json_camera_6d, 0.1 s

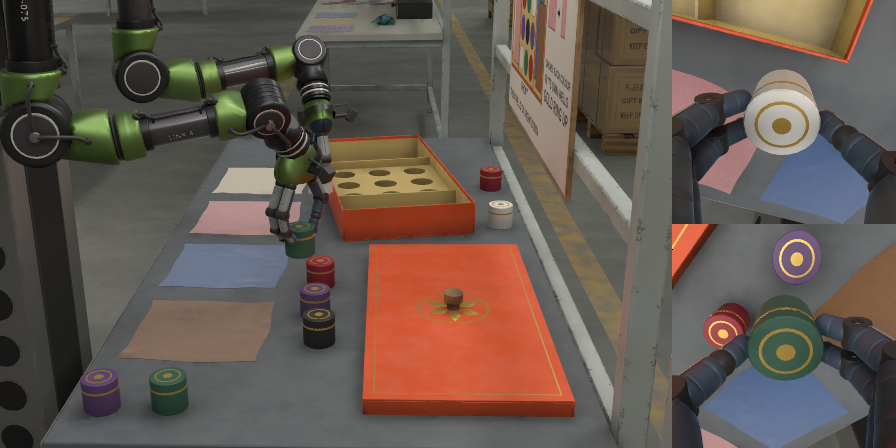R -62 9 1559, 2 94 34, -67 27 -70, 44, tips 0 -31 145, 12 30 147, -12 31 147. L -34 -109 1892, 2 94 34, 26 33 -91, 44, tips 0 31 145, 12 -31 146, -12 -30 147. Base. Camera 1480, -2 -94 -34
{"right": {"position": [-0.062, 0.009, 1.559], "rotation": [0.746, 0.216, -0.631, -0.666, 0.265, -0.697], "gripper": 0.044, "thumb": [0.000, -0.031, 0.145], "index": [0.012, 0.030, 0.147], "middle": [-0.012, 0.031, 0.147]}, "left": {"position": [-0.034, -0.109, 1.892], "rotation": [0.965, -0.110, 0.236, 0.260, 0.326, -0.909], "gripper": 0.044, "thumb": [0.000, 0.031, 0.145], "index": [0.012, -0.031, 0.146], "middle": [-0.012, -0.030, 0.147]}, "base": [0.000, 0.000, 0.000]}

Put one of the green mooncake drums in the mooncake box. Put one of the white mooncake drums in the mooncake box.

{"right": {"position": [-0.062, 0.008, 1.561], "rotation": [0.746, 0.215, -0.631, -0.666, 0.265, -0.697], "gripper": 0.030, "thumb": [0.000, -0.016, 0.141], "index": [0.012, 0.018, 0.144], "middle": [-0.012, 0.018, 0.144]}, "left": {"position": [-0.034, -0.109, 1.893], "rotation": [0.965, -0.110, 0.236, 0.260, 0.326, -0.909], "gripper": 0.029, "thumb": [0.000, 0.016, 0.142], "index": [0.012, -0.018, 0.144], "middle": [-0.012, -0.017, 0.144]}, "base": [0.002, 0.056, 0.000]}
